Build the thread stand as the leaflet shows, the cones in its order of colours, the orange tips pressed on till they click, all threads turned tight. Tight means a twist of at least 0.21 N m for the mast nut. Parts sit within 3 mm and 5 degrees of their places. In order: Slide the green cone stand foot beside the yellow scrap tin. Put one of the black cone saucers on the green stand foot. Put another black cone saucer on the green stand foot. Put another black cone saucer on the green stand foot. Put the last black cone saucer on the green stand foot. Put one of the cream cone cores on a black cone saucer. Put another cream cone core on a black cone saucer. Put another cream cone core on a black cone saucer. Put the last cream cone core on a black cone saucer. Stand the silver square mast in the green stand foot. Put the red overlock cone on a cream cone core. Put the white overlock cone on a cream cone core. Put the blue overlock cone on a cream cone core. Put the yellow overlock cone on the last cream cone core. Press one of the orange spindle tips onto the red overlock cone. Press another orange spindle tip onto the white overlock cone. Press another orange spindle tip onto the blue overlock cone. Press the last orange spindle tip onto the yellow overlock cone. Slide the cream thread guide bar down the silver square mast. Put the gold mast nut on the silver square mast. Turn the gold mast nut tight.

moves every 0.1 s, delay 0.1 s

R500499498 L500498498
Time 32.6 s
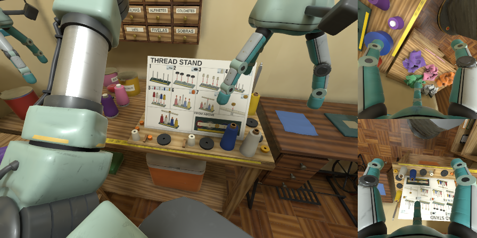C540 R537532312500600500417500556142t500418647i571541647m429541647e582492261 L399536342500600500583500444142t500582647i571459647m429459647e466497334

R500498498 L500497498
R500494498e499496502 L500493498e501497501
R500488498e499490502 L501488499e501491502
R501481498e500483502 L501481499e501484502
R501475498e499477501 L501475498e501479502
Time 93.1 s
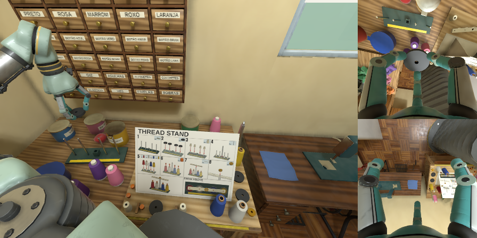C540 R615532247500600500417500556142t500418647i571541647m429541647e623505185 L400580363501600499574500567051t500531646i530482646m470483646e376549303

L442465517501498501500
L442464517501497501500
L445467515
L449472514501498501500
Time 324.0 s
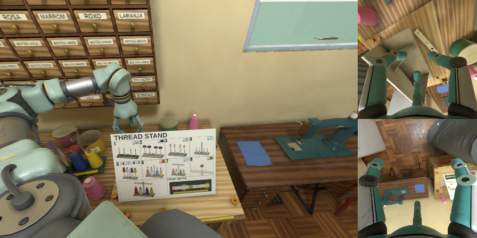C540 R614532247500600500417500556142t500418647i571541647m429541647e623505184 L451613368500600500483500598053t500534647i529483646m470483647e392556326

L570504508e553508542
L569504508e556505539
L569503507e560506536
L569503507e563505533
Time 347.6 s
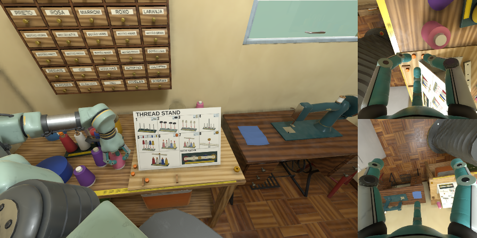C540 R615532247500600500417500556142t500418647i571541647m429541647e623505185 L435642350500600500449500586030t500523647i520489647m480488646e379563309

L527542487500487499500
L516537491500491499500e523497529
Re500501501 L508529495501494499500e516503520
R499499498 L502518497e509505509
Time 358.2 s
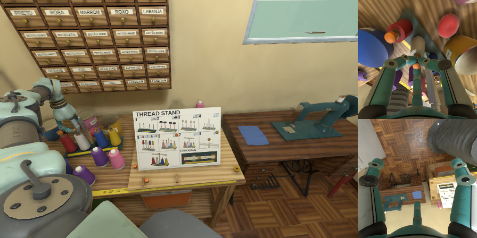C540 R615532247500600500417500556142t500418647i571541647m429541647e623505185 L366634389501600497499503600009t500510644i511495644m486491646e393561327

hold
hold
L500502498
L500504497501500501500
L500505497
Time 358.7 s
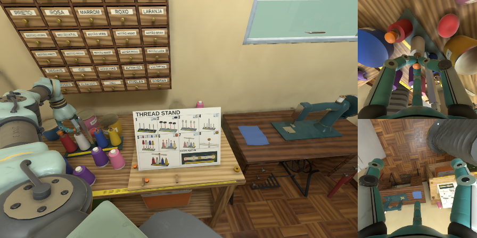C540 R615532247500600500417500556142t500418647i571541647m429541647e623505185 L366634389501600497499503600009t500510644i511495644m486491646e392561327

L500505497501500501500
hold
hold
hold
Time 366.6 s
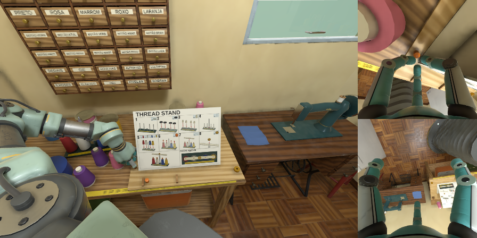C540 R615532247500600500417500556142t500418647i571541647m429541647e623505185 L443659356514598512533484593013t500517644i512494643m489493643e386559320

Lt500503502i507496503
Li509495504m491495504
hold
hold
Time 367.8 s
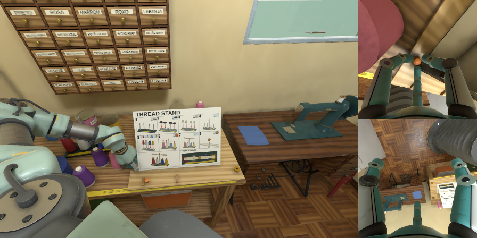C540 R615532247500600500417500556142t500418647i571541647m429541647e623505185 L444666357513598512533485593025t500520646i517490646m482490646e389561324

hold
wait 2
L500499499t500496500i496502500m503502500
hold
Lt500496500
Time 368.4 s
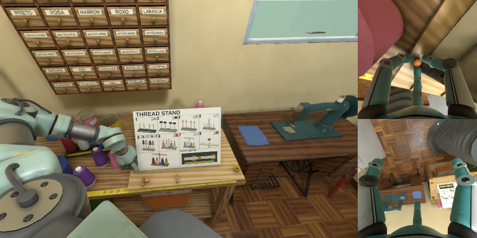C540 R615532247500600500417500556142t500418647i571541647m429541647e623505185 L444666357514598512533484593024t500520646i517490646m482490646e390561324

Lt500496500i496502500m504502500
Lt500496500i496502500
Lt500500501i499501500m501500500
Lt500493496i491505494m509505495
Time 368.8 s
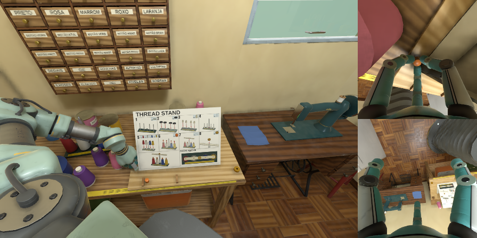C540 R615532247500600500417500556142t500418647i571541647m429541647e623505185 L444667357514598512533484593015t500515647i513492647m486492647e390561324

Lt500485491i482511487m518510488
Li481511487m519511488
Lt500487493i483510490m517510490
Lm517510489
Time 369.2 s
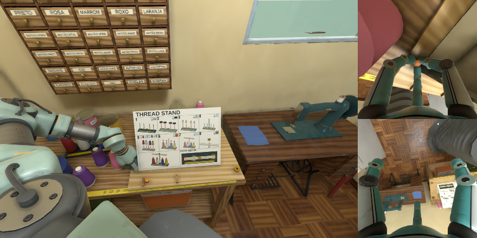C540 R615532247500600500417500556142t500418647i571541647m429541647e623505185 L444667357514598512533484593012t500513645i512493645m487492645e390561324

Lt500487493i483510489m518510489
Lt500486493i482510489m518511489
Li481510488m519511488
Lt500486492
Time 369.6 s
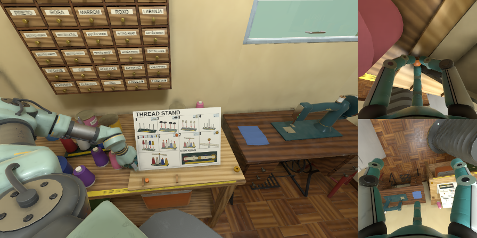C540 R614532247500600500417500556142t500418647i571541647m429541647e623505185 L444667357514598512533484593012t500513646i512493645m487492645e390561324

Lt500485491i481511487
Li480511487m520512487
hold
L499496499t500484491i479512486m521513486
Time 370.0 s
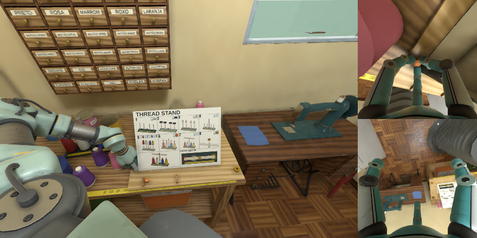C540 R615532247500600500417500556142t500418647i571541647m429541647e623505185 L444667357514598512533484593012t500513645i512493645m487492645e390561324

L498486497m522513485
L496472496t500483491i478512485
L491456496m523513485
L486445496t500483490i477513484m523513484
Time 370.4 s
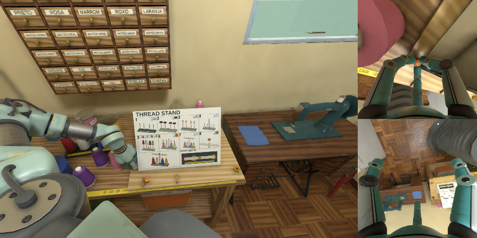C540 R614532247500600500417500556142t500418647i571541647m429541647e623505184 L443662356513598512532484593012t500513645i511493645m487493645e388560322

L478439500t500482489m524514483e473492459
L471438503499499500500
L462442509499496500500
L456447513499493500500
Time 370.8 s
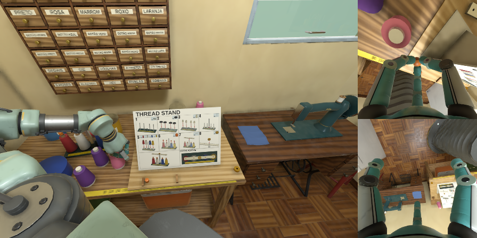C540 R615532247500600500417500556142t500418647i571541647m429541647e623505185 L436642357513598512532484594012t500513645i511493645m487493645e379557310

L450453519500491500500
L446459522500491500500e491498477
L443462524500491500500
L442464525500492500500
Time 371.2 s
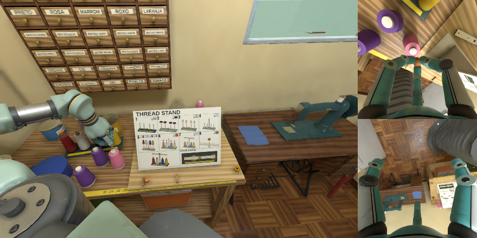C540 R615532247500600500417500556142t500418647i571541647m429541647e623505185 L419628364512598513523485596012t500513645i511493645m487493645e374555299

L442465525500492500500
L442466525500492500500
L442465525500492500500e503494508
L442465525500492500500e505496512
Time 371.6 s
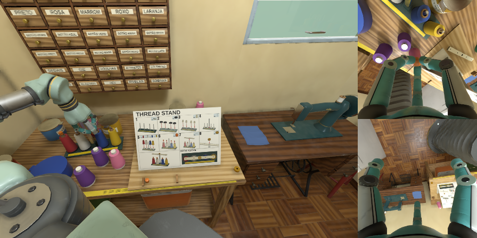C540 R615532247500600500417500556142t500418647i571541647m429541647e623505185 L400617372512598514514485598012t500513645i511493645m487493645e373554297

L442466525500492501500e507497516
L441469525500491501500
L441482525500491501500
L443498524500491501500
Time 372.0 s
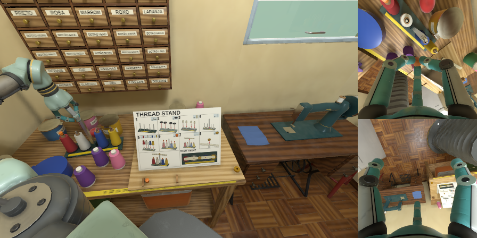C540 R615533247500600500417500556142t500418647i571541647m429541647e623505185 L381607381510598514505485599012t500513645i511493645m487493645e375553301

L455523519500493501500
L468544513
L482555506
L491554502
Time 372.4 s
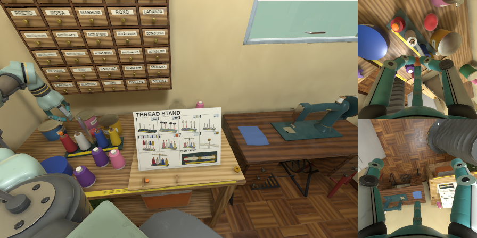C540 R615533247500600500417500556142t500418647i571541647m429541647e623505185 L366618388509599514498486599012t500513645i511493645m487493645e381554312

L496544499
L499533498t500483490i476512483
L499520498
hold
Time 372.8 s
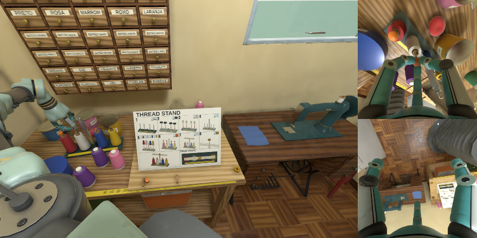C540 R615533247500600500417500556142t500418647i571541647m429541647e623505184 L365630388509599515498486599012t500513645i511493645m487493645e382555314

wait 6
L501498498
hold
hold
L501498498
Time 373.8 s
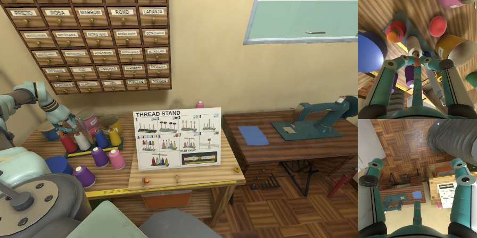C540 R615533247500600500417500556142t500418647i571541647m429541647e623505185 L365631388508599515498485599012t500513645i511493645m487493645e382556314

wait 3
L500499499498500497500
L500502499495500492500
L500503501495500489500
L501504502
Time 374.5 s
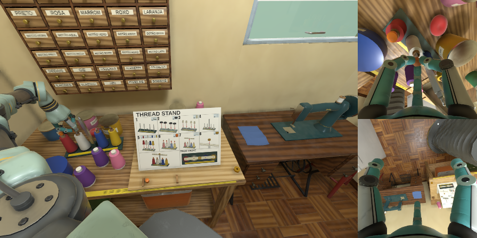C540 R615533247500600500417500556142t500418647i571541647m429541647e623505185 L365632388513598512497489599012t500513645i511493645m487493645e386558320

L501503502t499483491i477513484m525513483
L501503500
L501498499
hold
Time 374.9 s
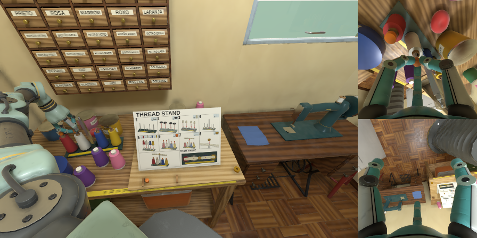C540 R615533247500600500417500556142t500418647i571541647m429541647e623505185 L365633388519598510496490599012t500513645i511493645m486493645e389559323

hold
hold
hold
hold
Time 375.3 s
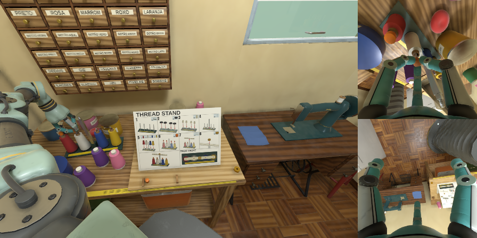C540 R615533247500600500417500556142t500418647i571541647m429541647e623505185 L366633388519598510496491599012t500513645i511493645m487493645e389559323

L502497499
L502496500
L501493499
L500490499
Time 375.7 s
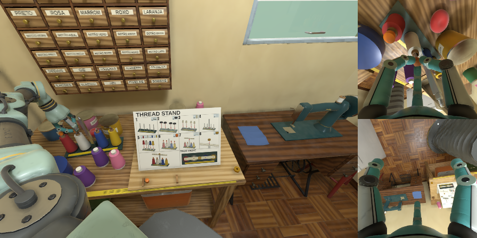C540 R615533247500600500417500556142t500418647i571541647m429541647e623505185 L366632388519598510496491599012t500513645i511493645m487493645e389559323

L500491498
hold
L500499498
L500503498
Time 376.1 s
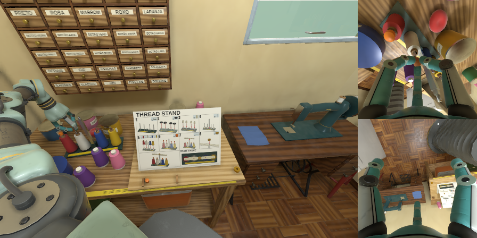C540 R615533247500600500417500556142t500418647i571541647m429541647e623505184 L366630388518598510496491599012t500513645i511493645m487493645e388558322

hold
hold
hold
hold
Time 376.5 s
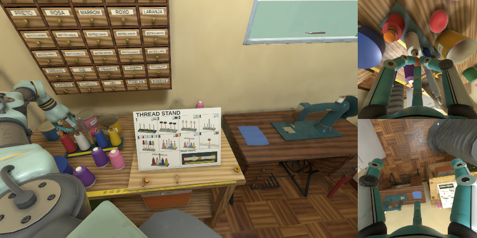C540 R615533247500600500417500556142t500418647i571541647m429541647e623505184 L366632388519598510496491599012t500513645i511493645m487493645e388558322

L501498498
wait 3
L501500498
L501501498
L500503498
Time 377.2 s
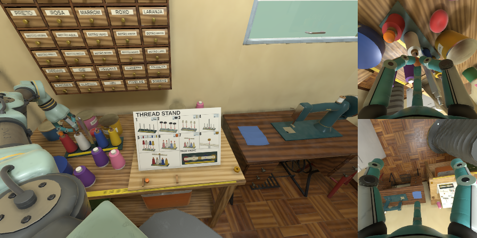C540 R615533247500600500417500556142t500418647i571541647m429541647e623505184 L366632388519598510496491599012t500513645i511493645m487493645e388558322

L500505498
hold
hold
L500498499
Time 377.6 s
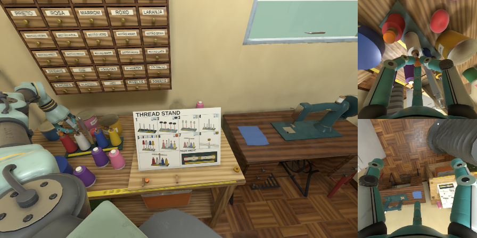C540 R615533247500600500417500556142t500418647i571541647m429541647e623505185 L365633388519598510496490599012t500513645i511493645m487493645e389559323

hold
hold
hold
hold
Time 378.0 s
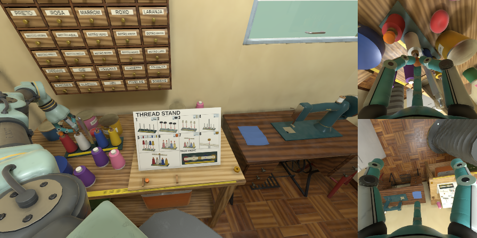C540 R615533247500600500417500556142t500418647i571541647m429541647e623505185 L366633388519598510496491599012t500513645i511493645m487493645e389559323

hold
L501498498
L501496498
L501493499t499482490i478512485m526513482
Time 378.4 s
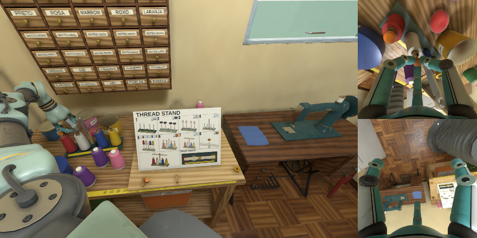C540 R615533247500600500417500556142t500418647i571541647m429541647e623505185 L366633388518598510496491599012t500513645i511493645m487493645e389559323

L501490499
L500490498
L500493498
L500499498
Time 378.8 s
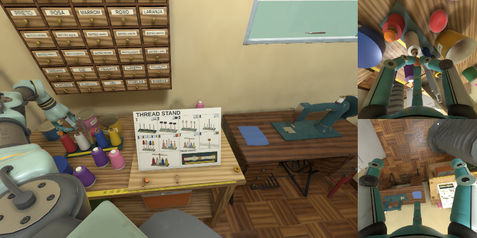C540 R615533247500600500417500556142t500418647i571541647m429541647e623505184 L366630388518598510496491599012t500513645i511493645m487492645e388558322

L501503498
hold
hold
hold
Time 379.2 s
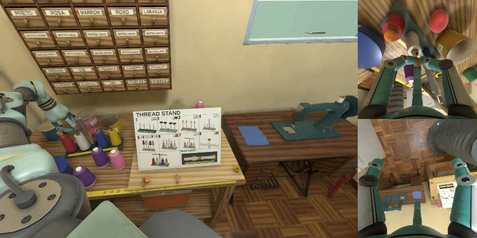C540 R615533247500600500417500556142t500418647i571541647m429541647e623505184 L366631388518598510496491599012t500513645i511493645m487492645e388558322

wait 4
L500500499
L501501499
L501503499
L501504498
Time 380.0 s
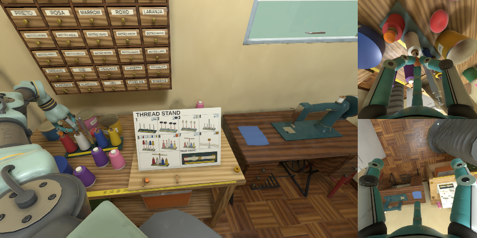C540 R615533247500600500417500556142t500418647i571541647m429541647e623505184 L366632388519598510496491599012t500513645i511493645m487492645e389559322

L500505498
L501498498
hold
Lt499482490i477511485m525514482
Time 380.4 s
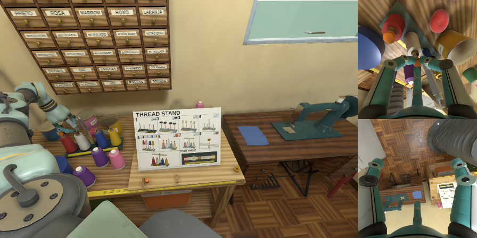C540 R615533247500600500417500556142t500418647i571541647m429541647e623505185 L366633389519598510496490599012t500513645i511494645m487492645e389559323

Lt499483490m525515482
L500498499t499483490
Lt499483490
Lt499482490
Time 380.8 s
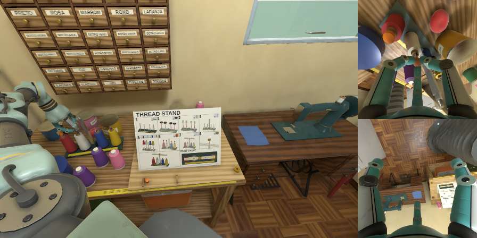C540 R615533247500600500417500556142t500418647i571541647m429541647e623505185 L366633388519598510496491599012t500513645i511493645m487493645e389559323

L501499498t499482490
L501500498t499483490
L500501498t499483490
Lt499482490
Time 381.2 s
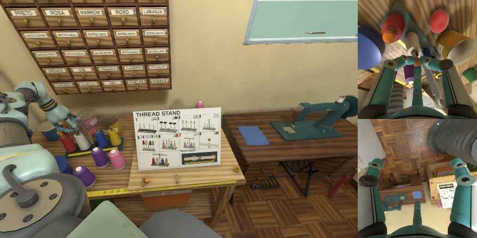C540 R615533247500600500417500556142t500418647i571541647m429541647e623505185 L366633388518598510496491599012t500513645i511493645m487493645e389559323

Lt499482490
Lt499482490m526514482
L501499499t499482490
L500498498t499483490
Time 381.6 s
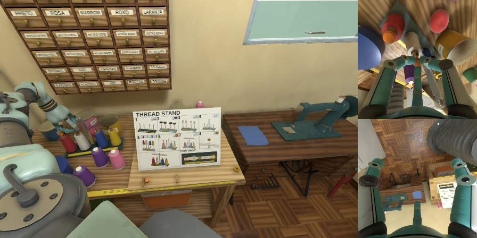C540 R615533247500600500417500556142t500418647i571541647m429541647e623505185 L366633389519598510496490599012t500513645i511493645m487493645e389559323

Lt499483490
L500498498t499483490m526514481
L500497498t499482490
L500498498t499482490
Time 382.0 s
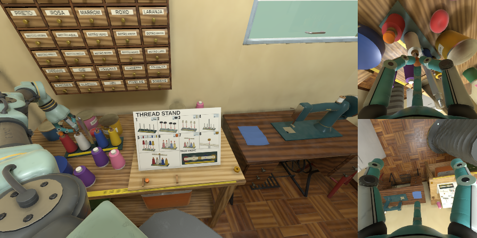C540 R615533247500600500417500556142t500418647i571541647m429541647e623505185 L366633388519598510496491599012t500513645i511493645m487493645e389559323

L499499498t499483490
L500500498t499483490i478512485
L500500498t499483490
Lt499483490
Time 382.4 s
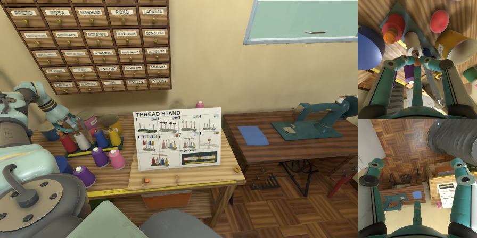C540 R615533247500600500417500556142t500418647i571541647m429541647e623505185 L365633388519598510496490599012t500513645i511493645m487493645e389559323

L500501499t499483490i478511485
Lt499482490
L501500499t499483490m525514482
L500499499t499483490
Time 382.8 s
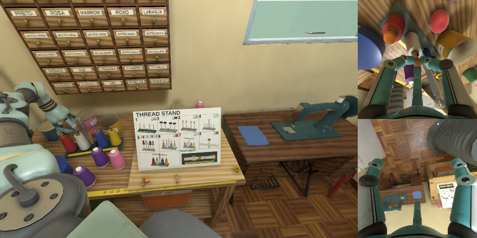C540 R615533247500600500417500556142t500418647i571541647m429541647e623505185 L365633388519598510496490599012t500513645i511493645m487493645e389559323

L500498500t499483490
L501498501t499483490
L502497501t499483490
Lt499483490
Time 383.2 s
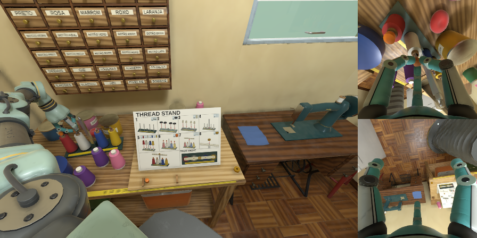C540 R615533247500600500417500556142t500418647i571541647m429541647e623505185 L366633389519598510496491599012t500513645i511493645m487493645e389559324

L502499499t499483490m526514481
L502500497500500500500t499483490
L501500497t499483490
Lt499483490
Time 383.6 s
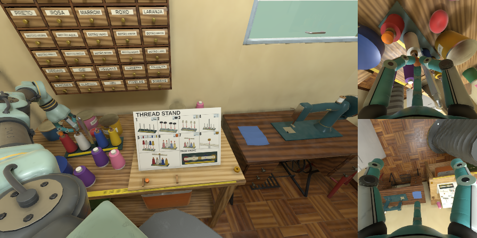C540 R615533247500600500417500556142t500418647i571541647m429541647e623505184 L366633389518598510496491599012t500513645i511493645m487493645e389559323

L501500498t499483490i478511486
Lt499482490
L501500497t499482490
L502499497t499482490
